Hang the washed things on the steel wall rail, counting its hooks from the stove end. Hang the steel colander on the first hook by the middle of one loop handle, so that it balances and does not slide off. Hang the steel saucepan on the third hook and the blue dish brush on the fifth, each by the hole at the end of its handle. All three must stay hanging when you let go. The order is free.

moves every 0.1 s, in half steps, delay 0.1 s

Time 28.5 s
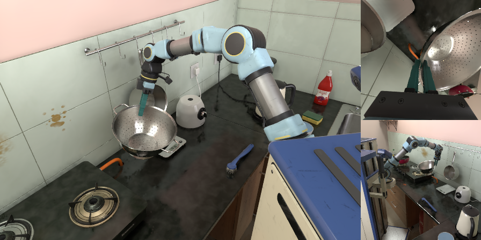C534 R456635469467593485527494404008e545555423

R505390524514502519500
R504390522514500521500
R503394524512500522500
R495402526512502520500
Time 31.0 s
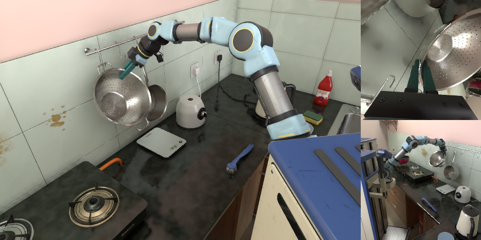C534 R435610493428568515517538409008e551556427

R493498506511498518500
R495498504507498510500
R499496502504500505500
R499496498
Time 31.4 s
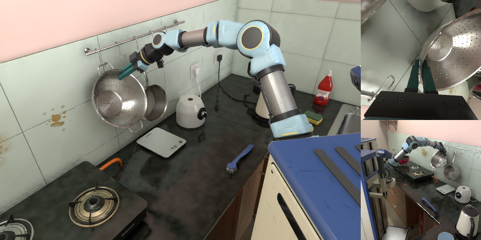C534 R434611495421558520513548413008e555556429

hold
hold
R500498500501500502532
hold
hold
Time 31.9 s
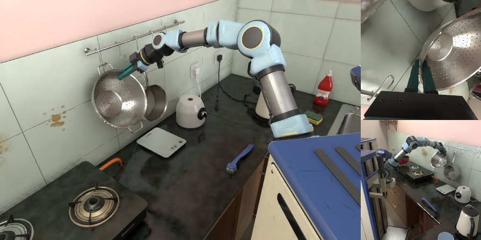C534 R433610495421558520513548413014e555556429

hold
hold
hold
hold
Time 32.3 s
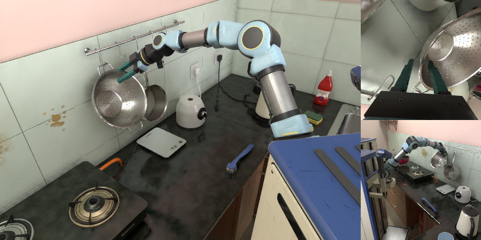C534 R433611495421558520513548413040e555557429

hold
R511492495
R523482494
R540470489500502500500
R553466483498504501500
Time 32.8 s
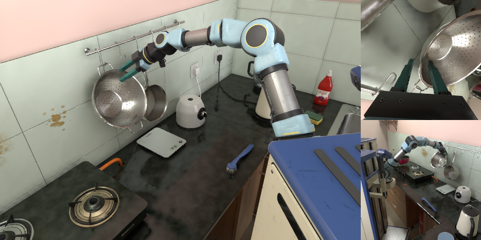C534 R438607493421558521512548413040e559553427

R562480485496510499500
R562504485491516498500
R560528483487524497500
R560544485485530498500
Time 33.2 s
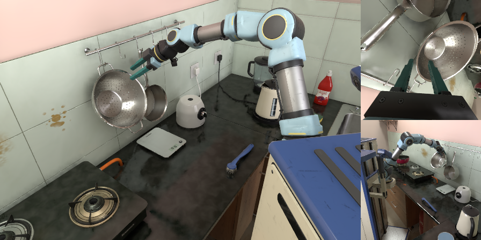C534 R451608490424560527502543410040e567545419

R558552486484532496500
R558554486482532497500
R558552484482534497500
R558554484482534497500
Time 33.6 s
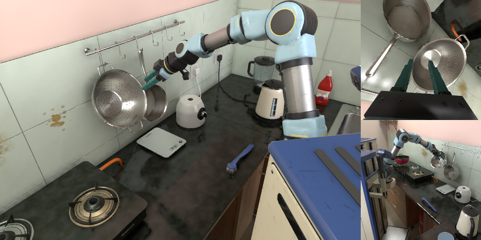C534 R464620487433565537479531407040e568540410

R556552484484532496500
R560554485484534496500
R560552483484534496500
R560552483484534496500
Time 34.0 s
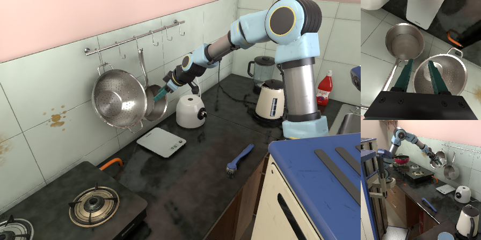C534 R477631484445571544457521412040e564536402

R560552485484534496500
R558552486485534498500
R560550485487534499500
R561550487487534499500
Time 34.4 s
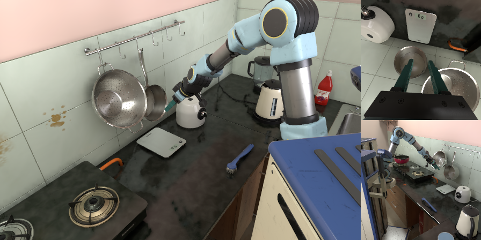C534 R490643480458576549436512424040e559535396

R561550487487534499500
R559550488489534499500
R561548487491536498500
R561546487491536498500
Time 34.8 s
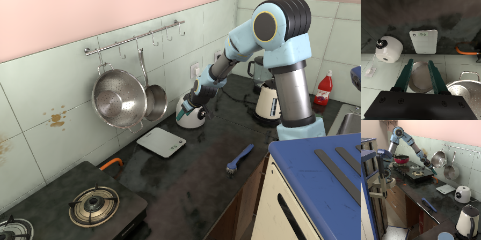C534 R503654478471581552418507443040e552535393

R559544488492536500500
R559546490492536500500
R562546491494536500500
R562544491496536501500
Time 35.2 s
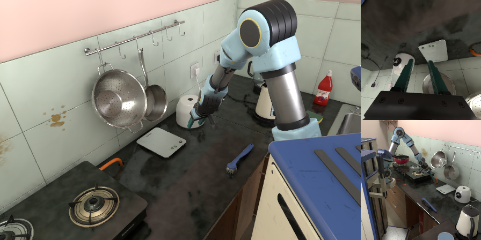C534 R515663475485583553406504467040e545537392

R561542489496536501500
R562542491496538501500
R560542492496538501500
R560540492498538501500
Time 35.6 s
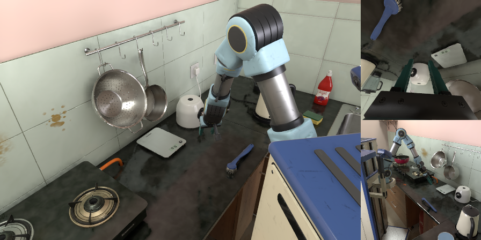C534 R529673473499585553400502494040e539541395

R559540490499536502500
R559540490499536502500
R562538491498538501500
R559540490498538501500
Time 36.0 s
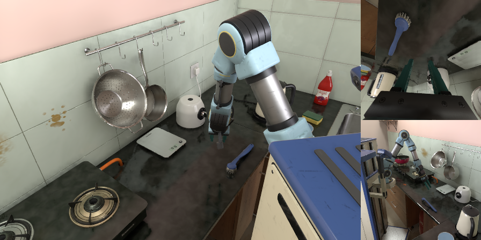C534 R542681471512585551403501522040e535545401

R559540488498538501500
R559540490498536501500
R559540488499536502500e495528541
R559538488499536502500e499528542
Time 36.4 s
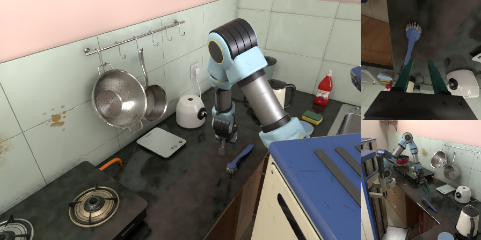C534 R554690469525586545413500549040e531552409

R547530491498530501500e495524533
R532520495498520501500e494518522
R517510495500510500500e496510509
hold
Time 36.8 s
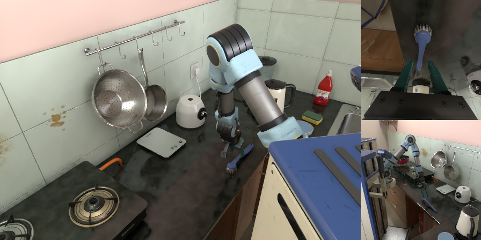C534 R562695467531587539422500562040e531555414

hold
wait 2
R500500500
R503504503
R507510510
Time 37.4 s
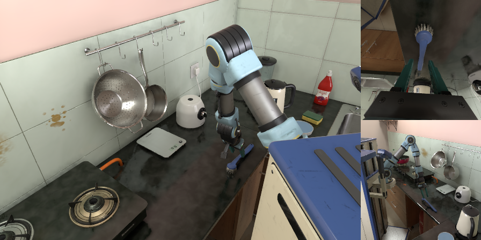C534 R562696467531586539422500562040e531556414

R514522521498500501500
R519536530
R518548528
R508554514
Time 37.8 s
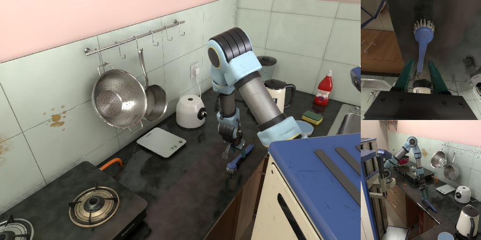C534 R565702472531587539422500562040e534562424

R502546501
R500532500
R500516500
hold
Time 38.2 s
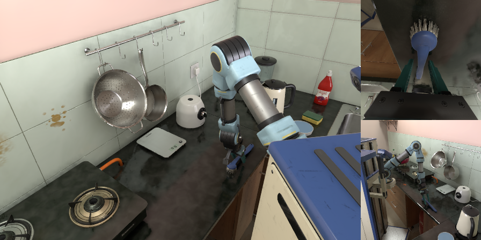C534 R566711473531587539422500562040e536568431

hold
hold
R501500498500500500460
hold
hold
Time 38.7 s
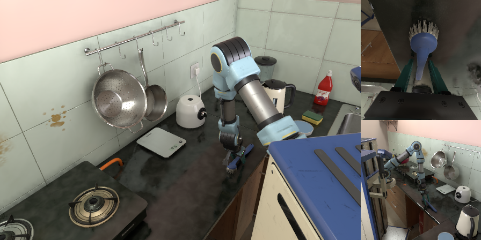C534 R566711473531587539422500562033e536568432

R500498500
hold
hold
hold
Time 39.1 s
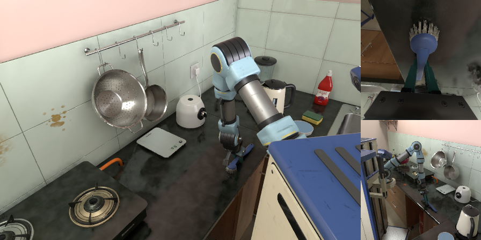C534 R566711473531587539422500562016e536568431

hold
R500484500
R500464500
R502438499
R500414500500498500500
R494402508500492500500
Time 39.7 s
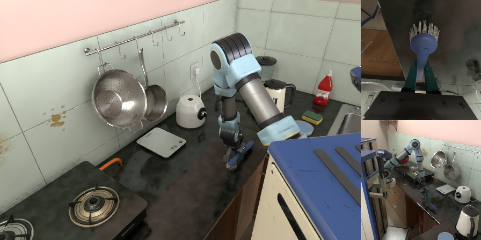C534 R566702473531587539421500562016e534559421

R490402517502486499500
R483404530502478499500
R475408538502472499500
R471412545504468499500
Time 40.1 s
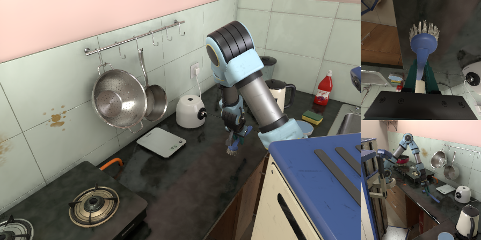C534 R563681478525587543414500551016e528550402

R472414547504464499500
R472412549504462501500
R470412548504464501500
R470414548502464499500e531474477
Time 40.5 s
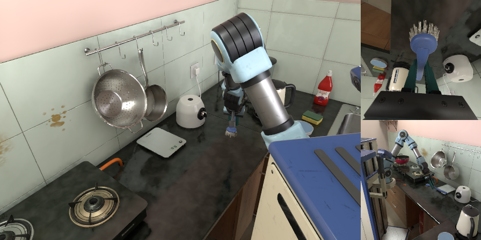C534 R556662488512586550404498526016e535543394

R468414548502462499500e533478483
R469414546504464501500
R469412546504464501500
R469414546502462501500
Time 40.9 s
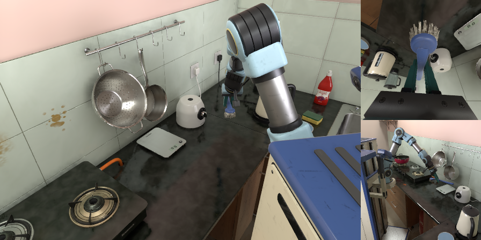C534 R550646497500585553400499502016e541539392

R469414546502462501500
R469414544502464501500
R469412544504464501500
R471414543504464501500
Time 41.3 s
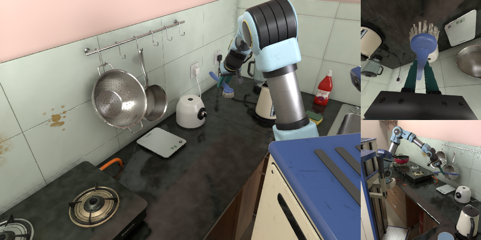C534 R542625509483584551404499471016e550536394

R469414544502464501500e506508529
R468414542502462501500e502514539
R468414542504462501500
R470414542504464501500
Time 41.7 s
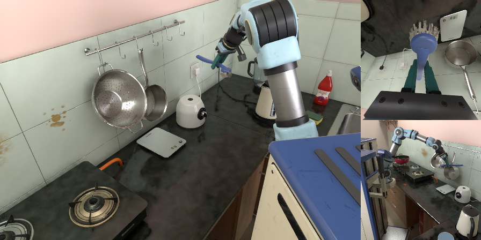C534 R535607518469583546416499445016e551539402

R470414542502464501500
R467422545502466501500
R461434546502472501500
R451456547502482501500
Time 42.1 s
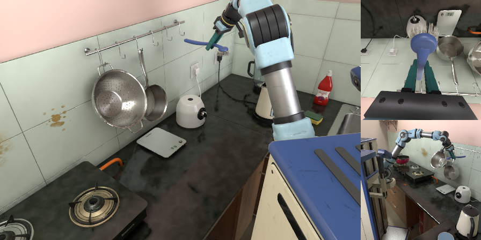C534 R528590528458583538433500426016e553547417

R444478547502492501500
R449490539
R464496527501498502500
R483496513
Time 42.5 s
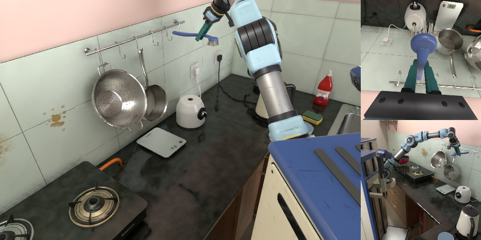C534 R517585537456582536438501422016e551557429

hold
R499496498
hold
hold
